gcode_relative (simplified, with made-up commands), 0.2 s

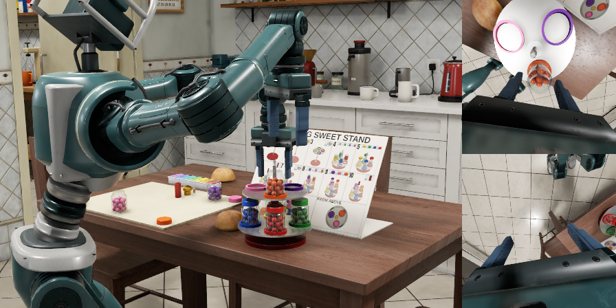R 339 -362 370, -1 0 -100, 0 100 0, 110. L 499 38 201, 1 0 -100, 69 -73 1, 64. Base. Camera -233 -1522 575, 36 92 -18, 93 -37 -2

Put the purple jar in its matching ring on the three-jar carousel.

T2 G91 G1 X2.1 Y21.1 Z26.8
